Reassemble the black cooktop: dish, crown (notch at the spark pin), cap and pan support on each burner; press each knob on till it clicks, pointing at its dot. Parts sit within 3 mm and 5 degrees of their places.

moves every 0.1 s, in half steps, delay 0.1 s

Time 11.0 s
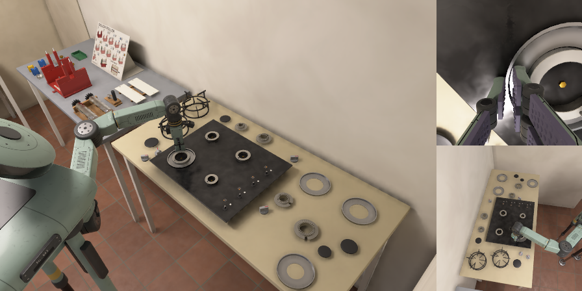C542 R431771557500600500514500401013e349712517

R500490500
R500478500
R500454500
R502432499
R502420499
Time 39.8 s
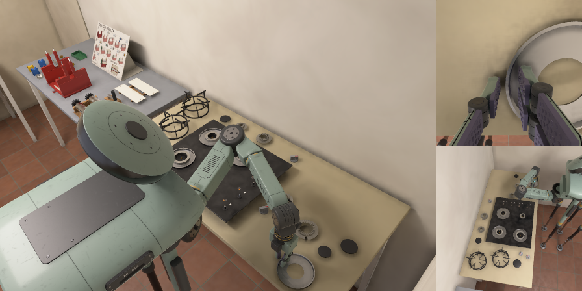C542 R532782413500600500568500427020e496712495

R500498500500500500480
hold
hold
hold
hold
hold
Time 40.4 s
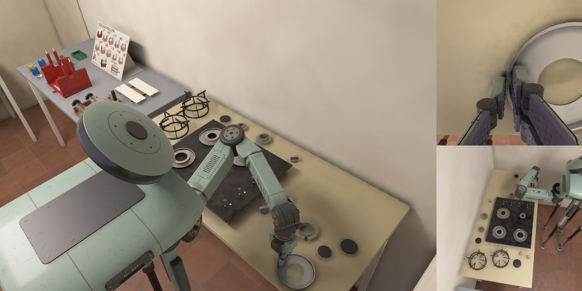C542 R532782413500600500568500427007e496712495

hold
hold
hold
R499492503
R497478508
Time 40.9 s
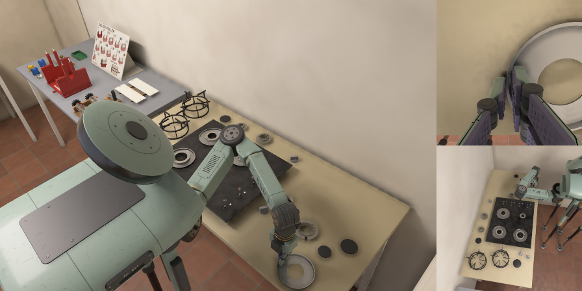C542 R532782413500600500568500427006e495712495

R492454527
R484434547
R476426567e419486536
R471432578e410496536
R465446588e400506537
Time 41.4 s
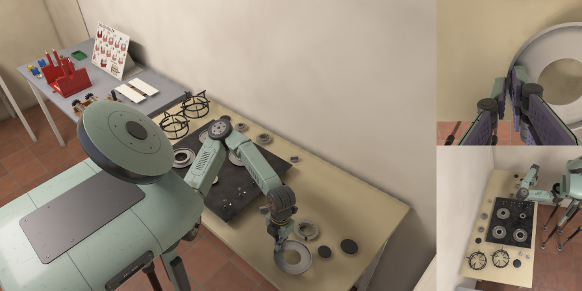C542 R528767424501600499568499427006e478708503

R459462594e393514534
R453480599e386524528
R451496600e382530521
R447502600e369508505
R441502599e367506496
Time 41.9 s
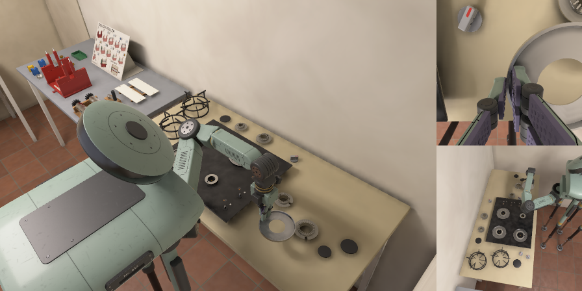C542 R517760450501600499568499427006e445713510

R438500596e372504484
R438500593e378500474
R435500591501500502500e378490462
R429500589e385490454
R426500587e396504453
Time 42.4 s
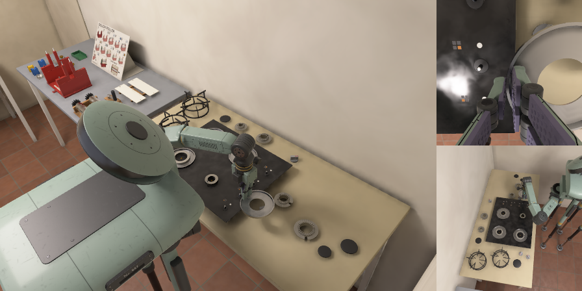C542 R500760476501600499568499426006e412713502

R425500585e404498447
R423500581e414498444
R421500578e424492441
R417500575e429490438
R418500572e443500447
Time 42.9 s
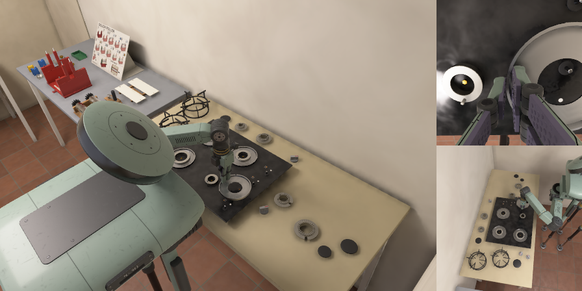C542 R479760499501600500568499426006e388713486

R418502568e451512454
R420508562e458492450
R439514543e472486460
R459516529e483498477
R482514514500500500500
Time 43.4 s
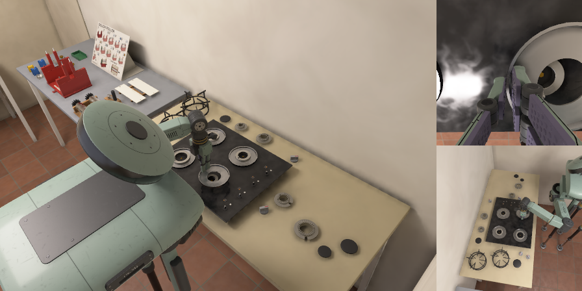C542 R459762514500600500568500426006e378713475

R496508505
R500504500
hold
hold
hold
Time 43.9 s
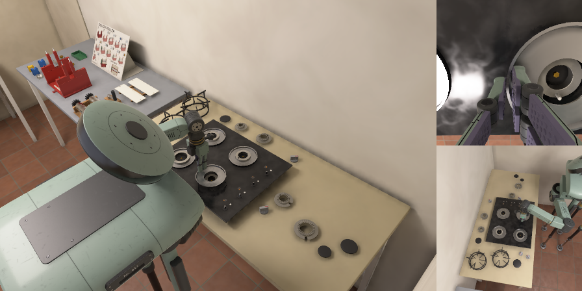C542 R458764515500600500568500427006e378714475

R501502502
R503506501
R502510499
R500510500
R500510500
R500510500
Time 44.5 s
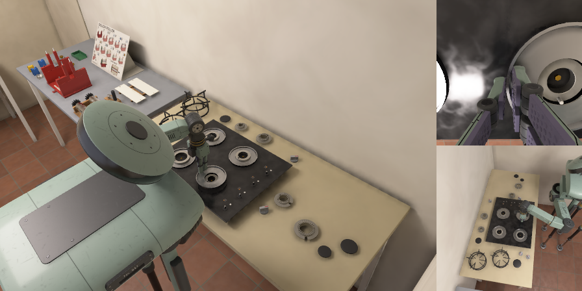C542 R458766515500600500568500427006e378715476

R500512500
R500510500
R500510500
R500510500
R500510500
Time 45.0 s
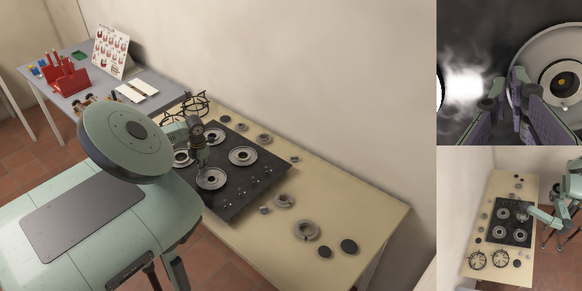C542 R458769515500600500568500427006e377716476

R500510500
R500508500
hold
hold
R500502500500500500514
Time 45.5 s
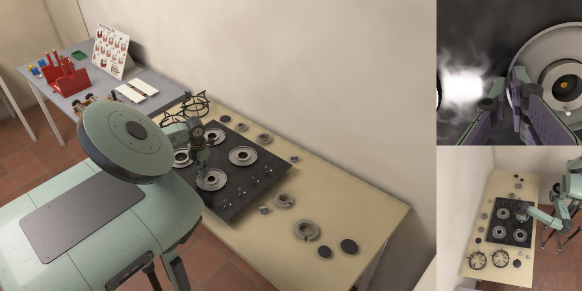C542 R458771515501600500568500427006e377717476

R500500500
hold
R500494500
R500482500
R500470500
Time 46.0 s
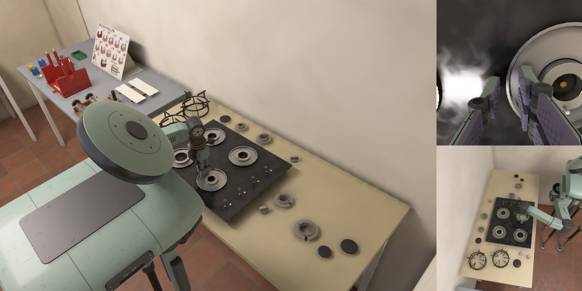C542 R458769515501600500568500427020e377716476

R500462500
R500464500
R500480500
R500494500
hold
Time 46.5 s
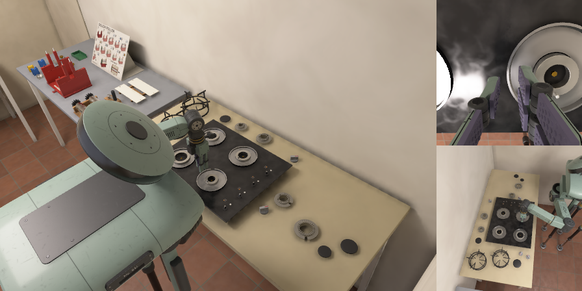C542 R458762515501600500568500427020e378713475

hold
R505498497500498500540
R515494494500494500540
R537496485500486500540
R561498475500478500538
R580500467501470502500
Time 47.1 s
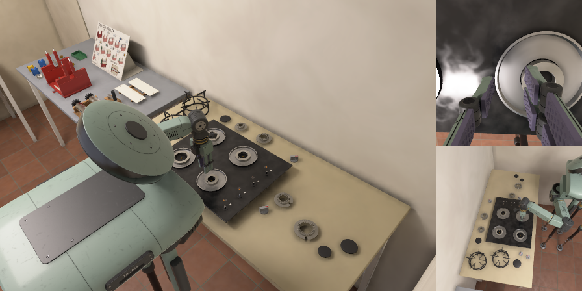C542 R466762512500600500575500434042e382710479

R591500463500464500500
R593500462500464500500
R597500460500464500500e576484555
R598500460499464498500e581502559
R595500461501464497500e585496550
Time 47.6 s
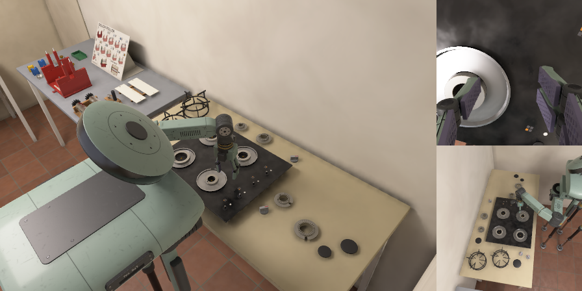C542 R492762501499600500593501462064e402703493

R597500460501462497500e590504550
R595500461500462500500e596502545
R598500462499462498500e600506540
R597498460501464497500e601508533
R598500458501464497500e604498522
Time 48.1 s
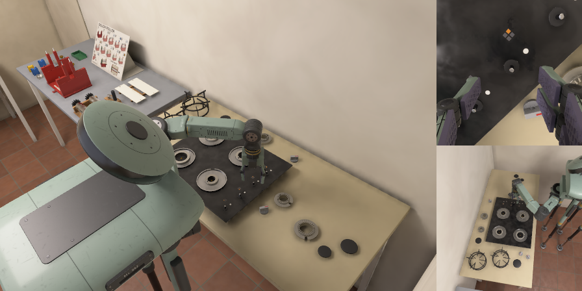C542 R518761490500600500600500497064e429703505

R597502460502464499500e604504518
R591506463502464499500e601518515
R584516467499466498500e591514506
R561528475499476498500e564508500
R539536484501486497500
